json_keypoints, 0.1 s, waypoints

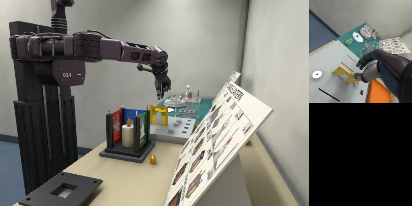R 458 206 138, 0 0 -100, -26 97 0, 17, tips 13 25 105, 20 54 105, 6 54 105, -8 34 56, -18 33 50. Base. Camera 900 -563 287, -51 84 -20, 85 52 2
{"arm": {"points": [458.8, 206.2, 258.0, 462.9, 188.5, 138.0, 453.6, 223.9, 138.0], "thumb": [12.5, 24.7, 104.8], "index": [19.7, 54.0, 105.1], "middle": [5.7, 53.9, 105.0], "ring": [-8.1, 34.1, 55.7], "little": [-18.0, 32.9, 50.0]}, "base": [0.0, 0.0, 0.000]}

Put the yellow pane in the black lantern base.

{"arm": {"points": [458.1, 206.4, 253.3, 462.1, 188.9, 133.3, 453.0, 223.6, 133.3], "thumb": [12.5, 24.8, 104.8], "index": [20.6, 54.3, 105.6], "middle": [5.8, 54.5, 104.8], "ring": [-8.1, 34.2, 55.0], "little": [-17.5, 32.3, 50.1]}, "base": [0.0, 0.1, 0.000]}
